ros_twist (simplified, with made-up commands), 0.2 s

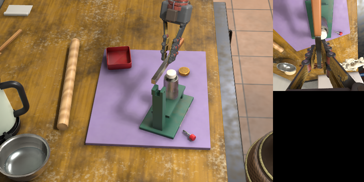R 667 347 258, 12 37 -92, -95 31 0, 14. Camera 576 1534 1224, 12 -72 -69, -99 -14 -3

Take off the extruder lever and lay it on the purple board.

twist: {linear: {x: 0.155, y: -0.095, z: -0.084}, angular: {x: -0.02, y: 0.02, z: -0.38}}
gripper: {position: 0.007}
